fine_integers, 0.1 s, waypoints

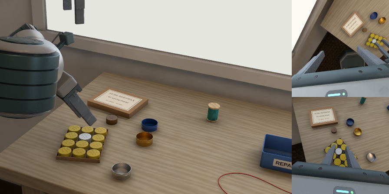R 631 -97 80, 52 16 -84, 29 -96 -1, 38. L 676 178 261, 0 0 -100, 0 -100 0, 128. Camera 380 -1031 631, 36 81 -46, 92 -38 4
63094,-9712,7963,-28974,-4291,-8597,3813,67607,17771,26145,-31410,-10,36,12800

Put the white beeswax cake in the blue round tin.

63181,-9089,6244,-28741,-4503,-9095,3813,67599,17699,26156,-31411,-12,20,12800
